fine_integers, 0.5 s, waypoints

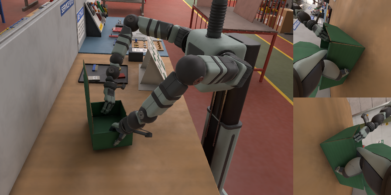R 513 -120 36, 40 5 -91, 0 100 6, 4, tips 11 27 104, 15 43 105, 4 44 104, -10 45 102. L 521 118 37, 40 1 -92, -2 100 0, 4, tips 12 -28 103, 17 -44 104, 4 -46 104, -11 -47 102. Base. Camera 710 956 747, -31 -81 -49, -95 32 7
51282,-11984,3645,208,27282,820,399,1105,2707,10389,1500,4326,10452,370,4407,10395,-991,4468,10167,52127,11766,3736,-326,27311,82,443,1189,-2783,10337,1746,-4397,10368,368,-4574,10355,-1068,-4660,10177,0,0,0

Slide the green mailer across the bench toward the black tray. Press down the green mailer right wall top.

51100,-11829,3871,200,27247,839,0,1250,5119,9330,1588,2952,9820,369,3880,10122,-973,4335,10121,51939,11638,3896,-328,27288,18,29,1413,-4890,9440,1680,-3382,9924,394,-4210,10198,-1032,-4373,10058,1624,-518,117
